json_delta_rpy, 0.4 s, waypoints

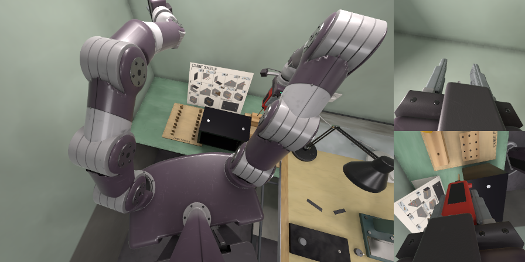R 364 -437 1178, 1 3 -100, -91 41 0, 46. L 691 39 1470, 96 28 2, 1 5 -100, 48. Base. Camera 4 -14 1757, 41 -7 -91, -18 -98 0

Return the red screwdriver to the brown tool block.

{"right": {"position": {"x": 51.7, "y": -79.6, "z": -114.6}, "rotation": {"roll": -2.4, "pitch": 0.2, "yaw": -0.5}, "grip": 0.39}, "left": {"position": {"x": -1.3, "y": 0.9, "z": 0.5}, "rotation": {"roll": -0.1, "pitch": -0.1, "yaw": 0.1}}, "base": {"forward": 0.0, "left": -0.1, "turn_left": 0.0}}
